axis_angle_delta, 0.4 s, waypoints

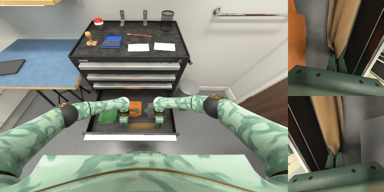R 339 -98 591, -47 1 -88, 88 -1 -47, 5. L 340 130 590, -47 1 -88, -88 2 47, 7. Base. Head 0 58. Camera 157 0 1304, 53 0 -85, 0 -100 0

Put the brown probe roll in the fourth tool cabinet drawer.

right position: -0.2 0.0 0.0; rotation: -0.24 -0.97 -0.04 0.2; gripper: 2.0
left position: -0.1 0.0 0.2; gripper: 1.4
base: 0.0 0.0 0.0
